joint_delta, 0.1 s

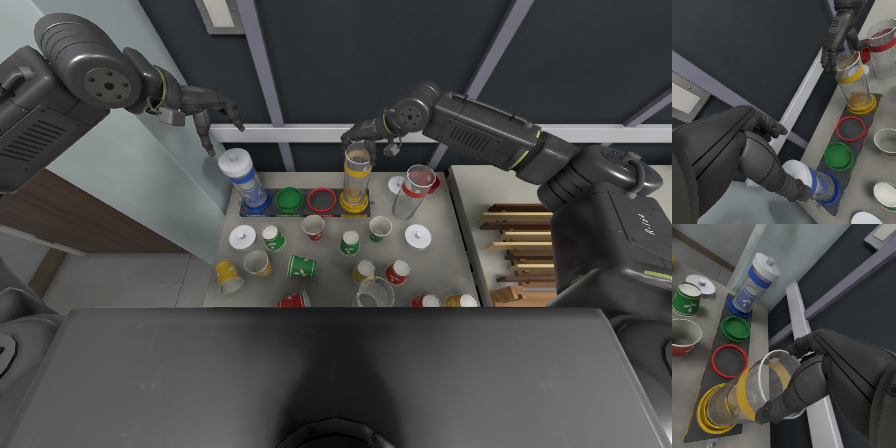R joints 70 39 -78 97 76 -51 -5, 547 -60 197, 4 2 -100, 50 87 4, 71, tips 13 -3 105, 18 79 106, 3 80 105, -11 78 102, -23 76 91. L joints 66 68 -53 124 75 -73 25, 476 221 323, 1 0 -100, -88 48 -1, 72, tips 13 4 104, 18 -78 107, 3 -83 105, -10 -84 102, -24 -84 88. Torso joints 807. Base. Head 0 63. Camera 117 1 645, 45 0 -89, 0 -100 0

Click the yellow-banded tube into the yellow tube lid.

R493500498497495506497485t500526501i499486501m501487499r501496500l500501499 L500500500500500500500501t500500501i499496498m500500500r500500500l500500500 B500500500 E500499
